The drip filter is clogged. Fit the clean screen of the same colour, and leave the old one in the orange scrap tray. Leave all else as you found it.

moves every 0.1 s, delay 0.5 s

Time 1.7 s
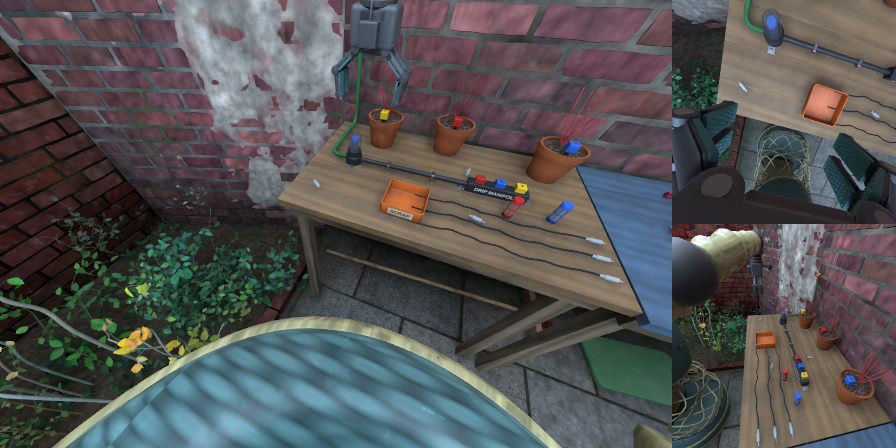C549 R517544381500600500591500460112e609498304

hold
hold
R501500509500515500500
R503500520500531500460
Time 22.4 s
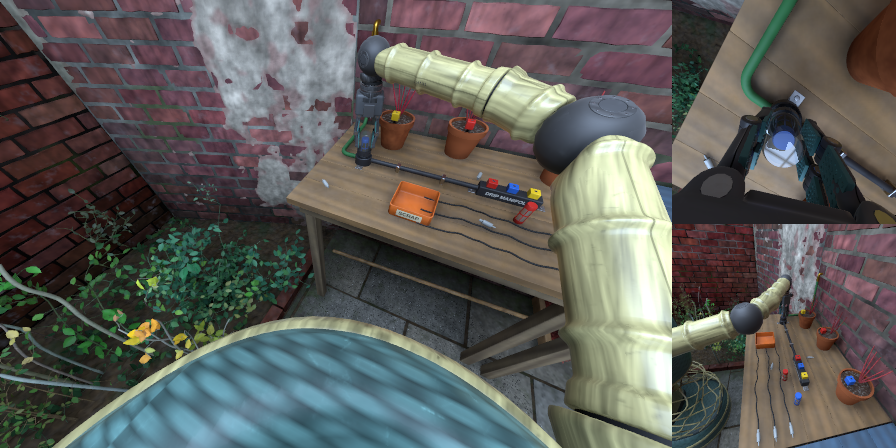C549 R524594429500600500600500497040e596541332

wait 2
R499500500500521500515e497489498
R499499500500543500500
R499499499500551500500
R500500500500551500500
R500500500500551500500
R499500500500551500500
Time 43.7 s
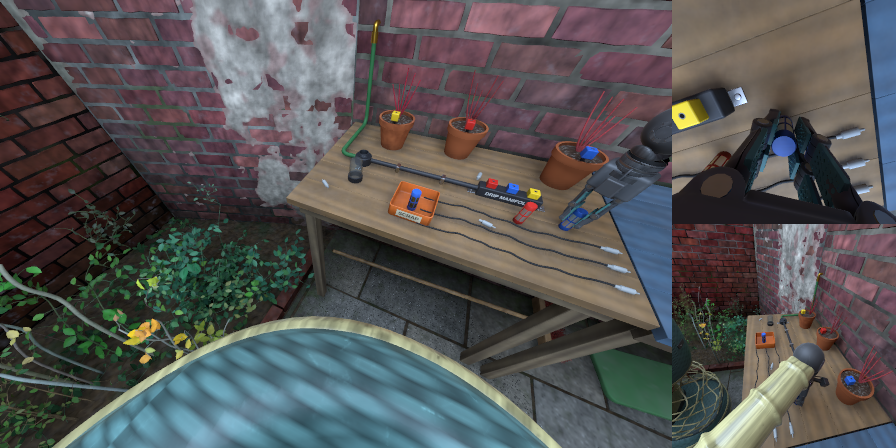C549 R657603350500600500549500413023e678546231

R452478529500496499500
R448488531500496500500
R447495531500496501500
R447499531500496501500e483493542
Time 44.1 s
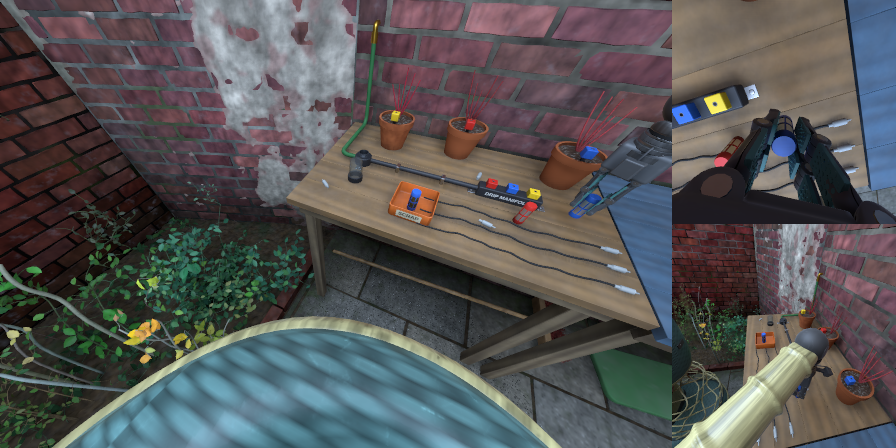C549 R653587353499600501552501414023e676540236

R446500532501497500500e481494542
R446500532501497500500e478493543
R446500531500496500500
R447499531500496500500
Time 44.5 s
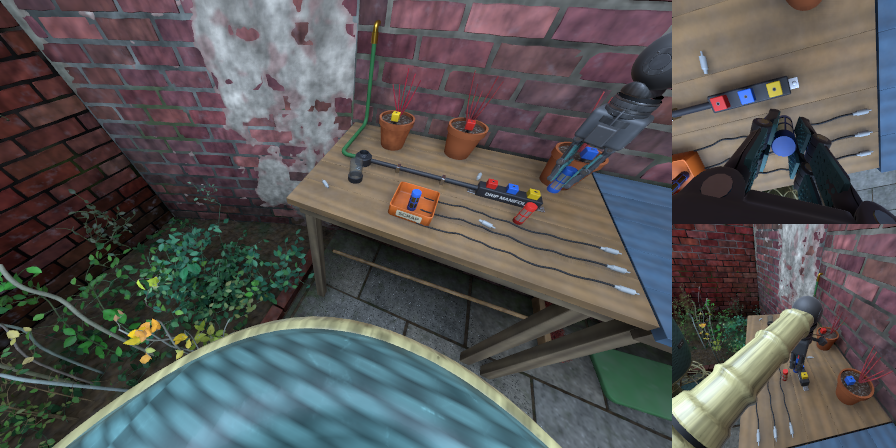C549 R633579365500600499556499417023e670532253

R446499532501497500500
R446500532501497501500
R446500531501496501500
R447500531501496500500
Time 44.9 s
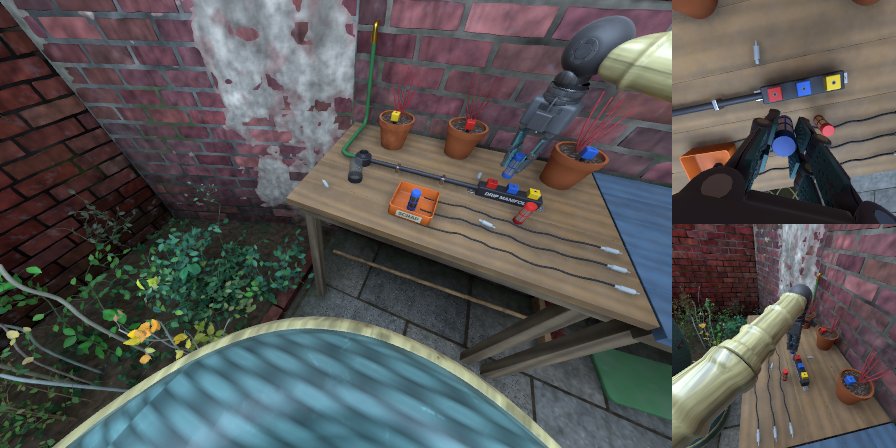C549 R610579379500600499561499420023e660529272

R447500531501496500500
R447500532500497500500
R448500532500497500500e458503538
R447499531501496500500
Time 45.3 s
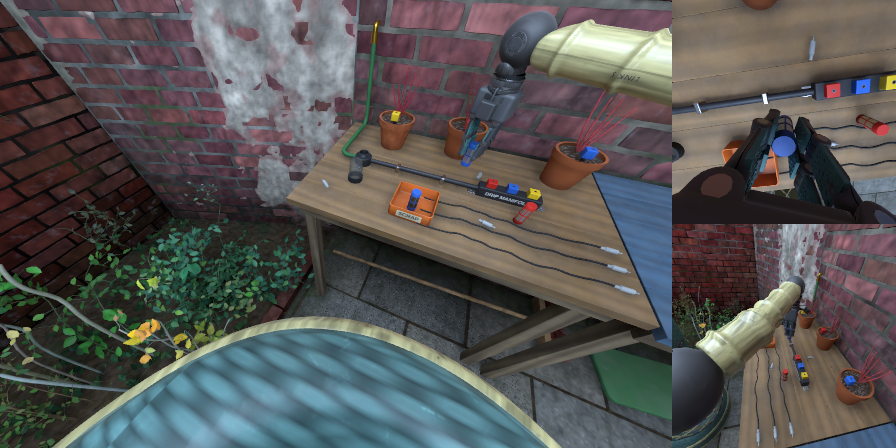C549 R587579392500600499565500424023e646526291

R447500531501496500500
R446501531501496500500
R447505532501497500500
R450509530501497500500
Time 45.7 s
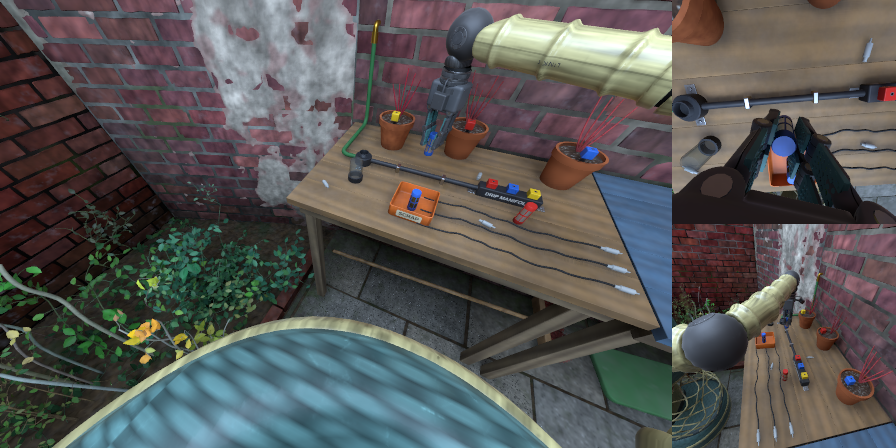C549 R563579406500600499569499427023e628525308

R459517524501497500500
R470523518501497500500
R486524510
R497520503501499500500
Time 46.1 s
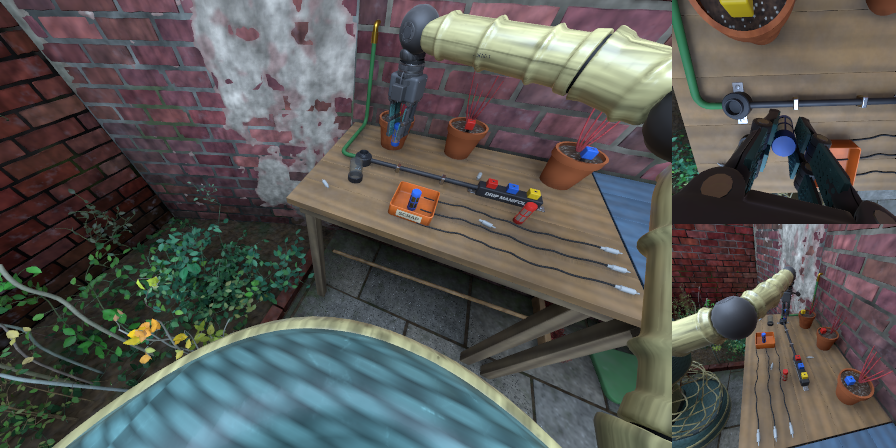C549 R540579420500600499573499432023e607527323

R501511500
R501503500
hold
hold
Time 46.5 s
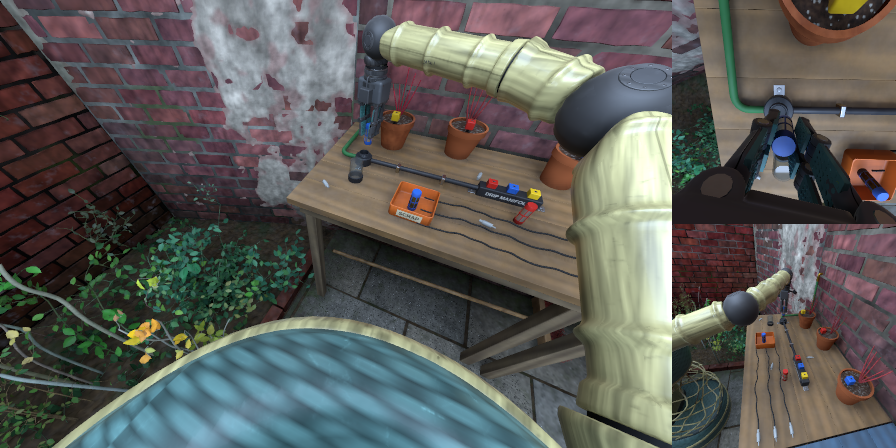C549 R524587429500600499576499435023e593533330

hold
hold
hold
R501499499
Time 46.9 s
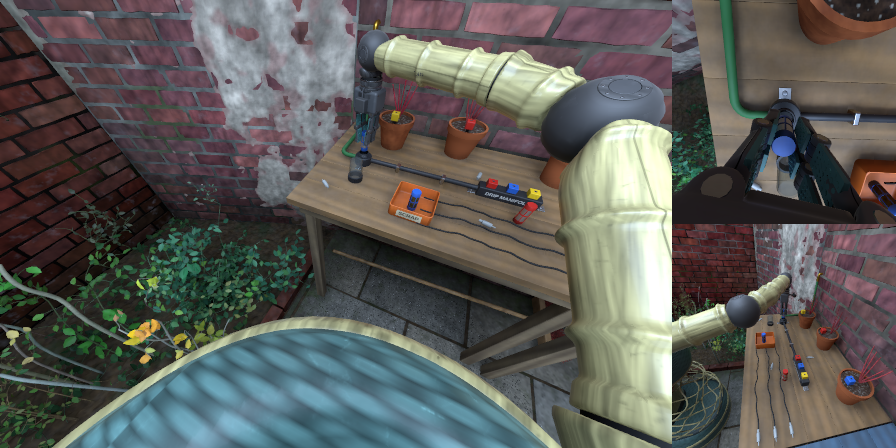C549 R524591429500600500576500435023e594534331

hold
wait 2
R499501500
R500502500
R500504500
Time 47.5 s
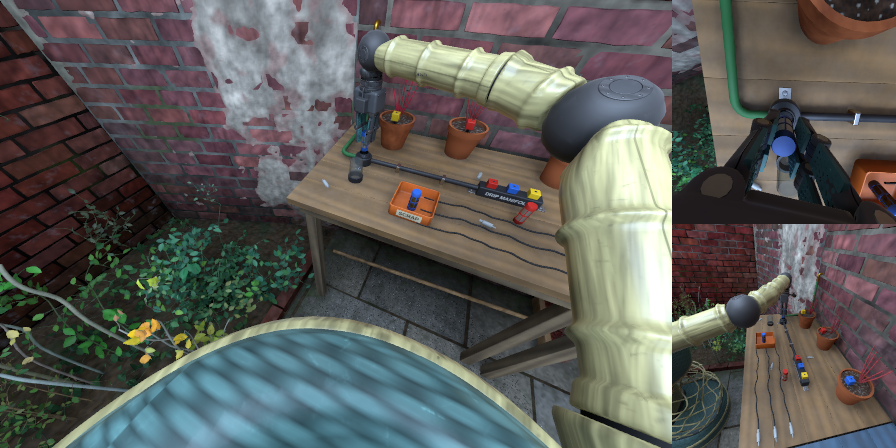C549 R524591429500600500576500435023e594534331

R500505500
R499506500
R500505500
R500505500
R500505500
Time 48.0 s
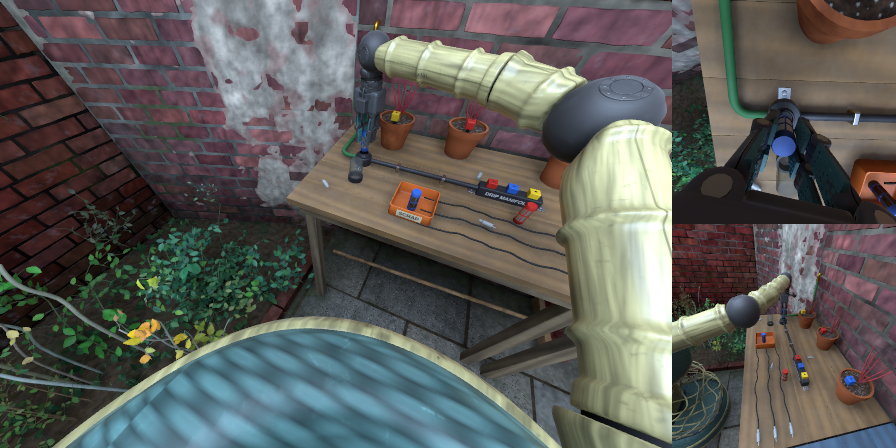C549 R524592429500600500576500435023e594535331

R499506499
R500506499
R500505500
R500505500
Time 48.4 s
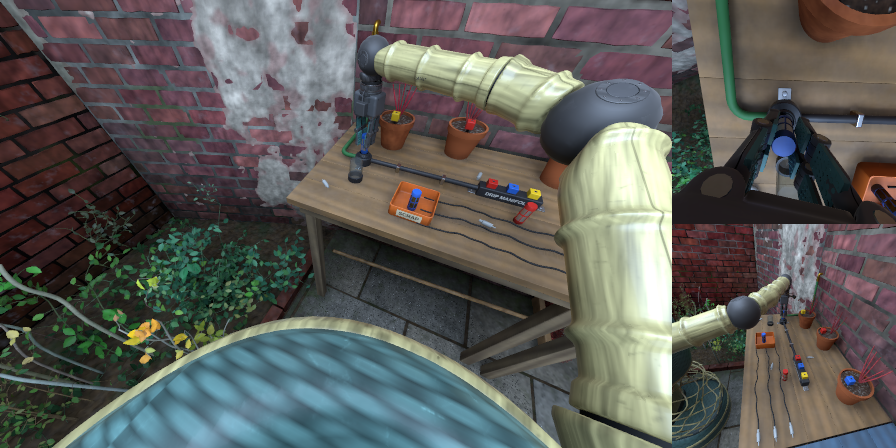C549 R524594429500600500576500435023e594536331

R500505500
R500507500
R500500500
hold
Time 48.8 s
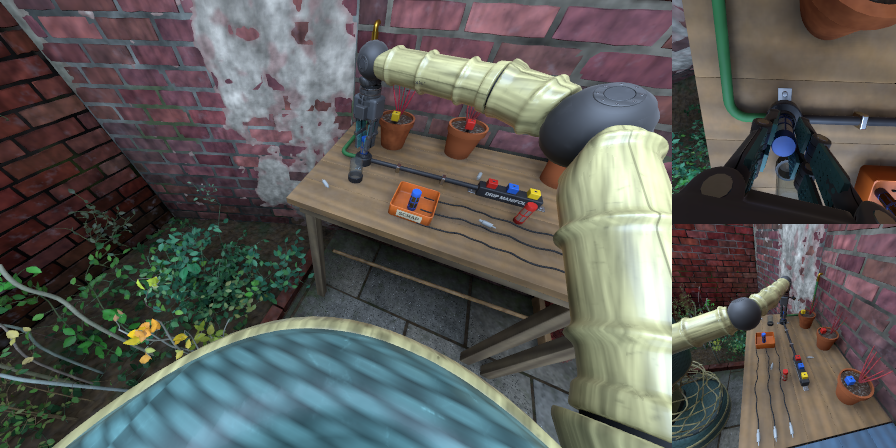C549 R524597429500600500576500435023e595537331

hold
hold
hold
hold
